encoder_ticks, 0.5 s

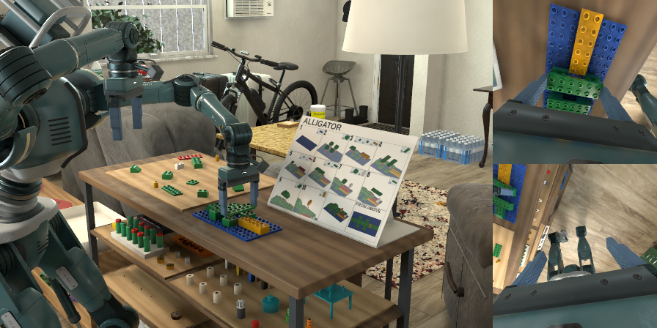R joints 124 39 -89 115 -56 98 -101, 331 -120 327, 0 0 -100, 0 -100 0, 110. L joints 94 26 -110 78 -83 73 9, 534 144 53, -1 0 -100, -66 -76 0, 95. Torso joints 382. Base. Camera 825 -1292 590, -18 95 -27, 98 18 -1
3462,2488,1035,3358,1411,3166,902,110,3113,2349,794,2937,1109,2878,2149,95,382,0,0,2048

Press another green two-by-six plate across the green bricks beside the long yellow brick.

3460,2488,1033,3361,1408,3163,903,110,3103,2343,780,2928,1107,2858,2147,85,384,0,0,2048
